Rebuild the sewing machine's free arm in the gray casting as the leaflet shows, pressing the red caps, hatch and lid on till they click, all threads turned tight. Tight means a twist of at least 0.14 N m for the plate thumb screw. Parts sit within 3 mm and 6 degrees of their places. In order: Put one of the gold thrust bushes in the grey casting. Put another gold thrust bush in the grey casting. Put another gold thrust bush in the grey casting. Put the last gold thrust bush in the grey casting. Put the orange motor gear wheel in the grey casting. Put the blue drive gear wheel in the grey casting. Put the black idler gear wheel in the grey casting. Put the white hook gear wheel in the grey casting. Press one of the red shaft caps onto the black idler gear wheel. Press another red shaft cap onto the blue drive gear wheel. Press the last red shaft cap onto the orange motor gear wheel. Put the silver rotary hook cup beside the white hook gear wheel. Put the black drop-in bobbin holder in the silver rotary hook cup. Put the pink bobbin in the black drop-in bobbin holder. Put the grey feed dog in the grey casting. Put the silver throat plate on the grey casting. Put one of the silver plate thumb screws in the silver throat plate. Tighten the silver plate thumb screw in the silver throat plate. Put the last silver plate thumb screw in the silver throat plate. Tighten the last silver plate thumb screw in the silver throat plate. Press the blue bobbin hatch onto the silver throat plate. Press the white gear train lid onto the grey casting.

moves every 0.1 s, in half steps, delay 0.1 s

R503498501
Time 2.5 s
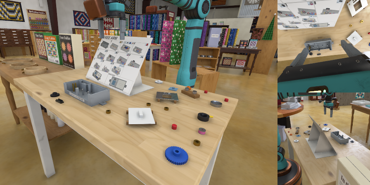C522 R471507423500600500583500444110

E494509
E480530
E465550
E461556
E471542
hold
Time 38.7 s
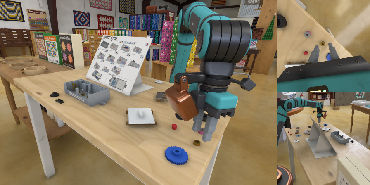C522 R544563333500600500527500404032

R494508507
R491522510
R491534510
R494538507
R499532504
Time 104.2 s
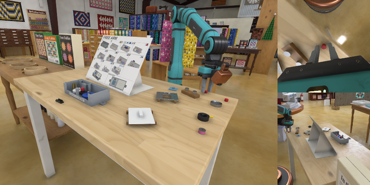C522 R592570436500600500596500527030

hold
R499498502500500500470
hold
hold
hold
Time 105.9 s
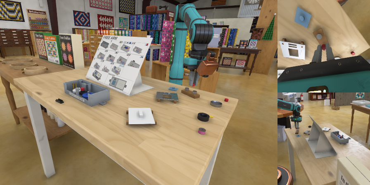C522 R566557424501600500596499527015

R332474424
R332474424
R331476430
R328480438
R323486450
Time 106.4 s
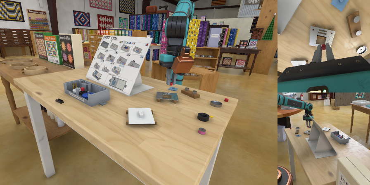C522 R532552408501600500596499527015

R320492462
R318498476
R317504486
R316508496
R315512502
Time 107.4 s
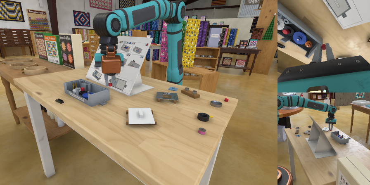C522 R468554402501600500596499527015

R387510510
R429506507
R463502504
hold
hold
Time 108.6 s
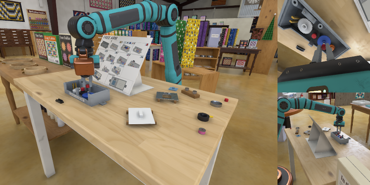C522 R447557404500600500596500527015

R502536501
R502542501
R502532501
R502520501
hold
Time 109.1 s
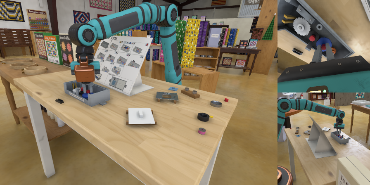C522 R447563404500600500596500527015

hold
hold
R502502501
R502494501
R501492502
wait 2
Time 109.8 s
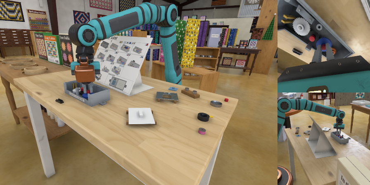C522 R447563404500600500596499527015

hold
R502492501500500500510
R502492501500500500508
hold
hold
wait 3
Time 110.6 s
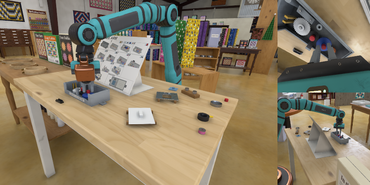C522 R447562404500600500596500527023

hold
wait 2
R502476501
R512454501
R552438498
R601440495
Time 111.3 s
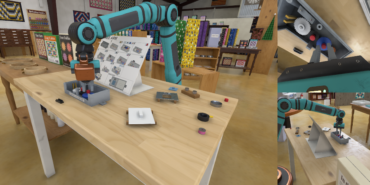C522 R447561404500600500596500527023

R646456491
R672472488500500500507
R684488487
R688496488
R691502492
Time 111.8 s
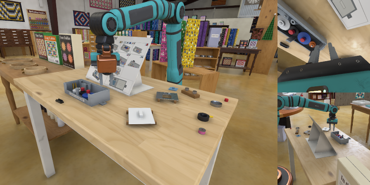C522 R475553402500600500596500527030

R692504496
R693506500
R692508504
R692510506
R690510510
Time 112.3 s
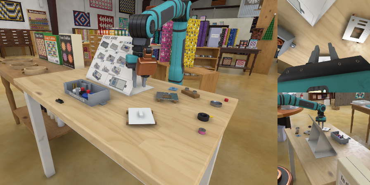C522 R510554401500600500596500527030

R691512516
R690514520
R689514524
R689516524
R689514524
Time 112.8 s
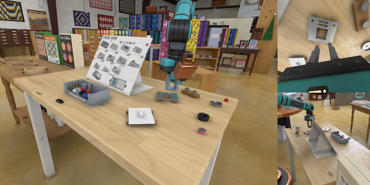C522 R542556403499600500596500527030

R689514524
R689514524
R689514522
R687512522
R679510519
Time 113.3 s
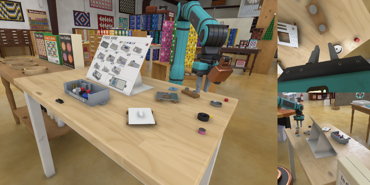C522 R577559407499600500596501527030

R653508516
R619508513
R576504509
hold
hold
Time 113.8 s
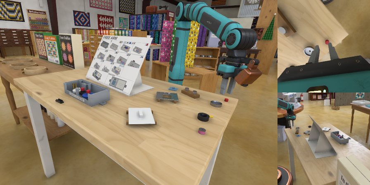C522 R604562410499600500596500527030

hold
R501498502
hold
R499500502
R499510504
R499524504
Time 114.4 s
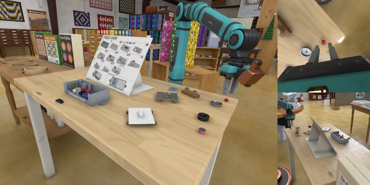C522 R606562410500600500596500527030

R501536504
R501542504
R501538502
R499528502
R499516502
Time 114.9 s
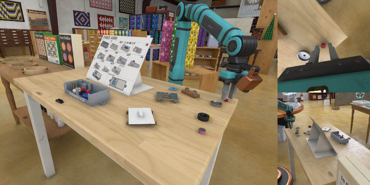C522 R606569410500600500596500527030

hold
hold
hold
R499498502500500500470
hold
hold
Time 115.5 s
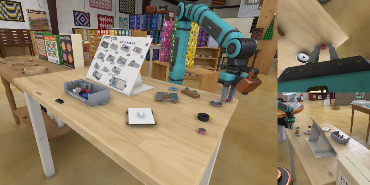C522 R606570410500600500596500527022

hold
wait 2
R499474502
R495448503
R475410501
R449390498
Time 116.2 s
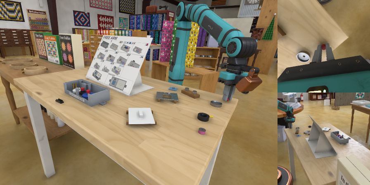C522 R606568410500600500596500527015

R402402493
R363432491
R333466488
R319486487499500502500
R313494487
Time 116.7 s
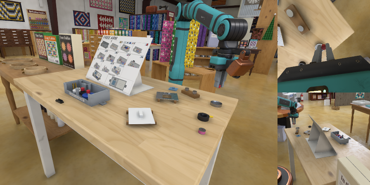C522 R589553409501600500596499527015

R311498486
R308500488
R308500488
R308500488
R309500486
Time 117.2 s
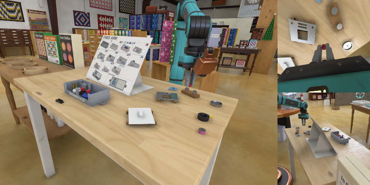C522 R554552406501600500596499527015

R309500486
R309500486
R309500486
R309500486
R309500486
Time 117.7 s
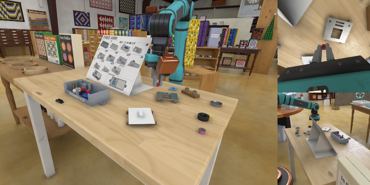C522 R516552402501600500596499527015

R309500486
R309500486
R309502486
R313504487
R321508487
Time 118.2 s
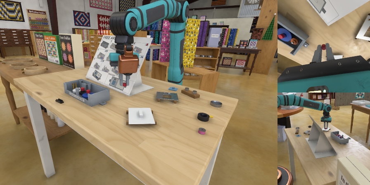C522 R484552400501600500596499527015

R351516490
R388522493
R433520496
R465512499
hold
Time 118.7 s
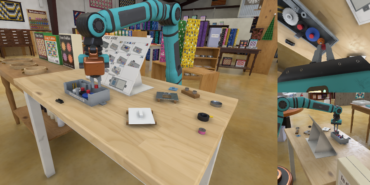C522 R457555398501600500596499527015

hold
hold
hold
R502508501
R502516501
R502524501
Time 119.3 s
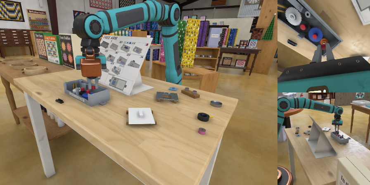C522 R455556397500600500596500527015

R502530501
R502536501
R502542501
R502534501
hold
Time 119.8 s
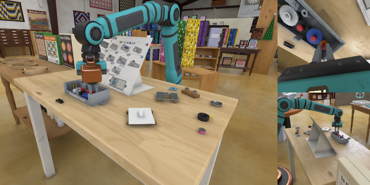C522 R455562397500600500596500527015

hold
hold
R502502501
R502494501
hold
R501492502
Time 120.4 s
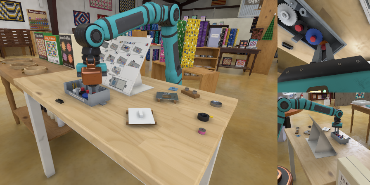C522 R455563397500600500596500527015

hold
hold
R501492502500500500510
R501492502500500500508
hold
hold
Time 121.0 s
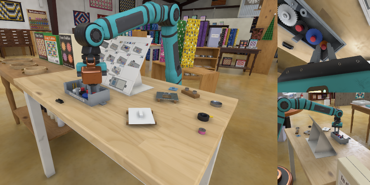C522 R455562397500600500596500527023

hold
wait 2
R500476500
R508456500
R544440500500502500500
R587440502500504500500
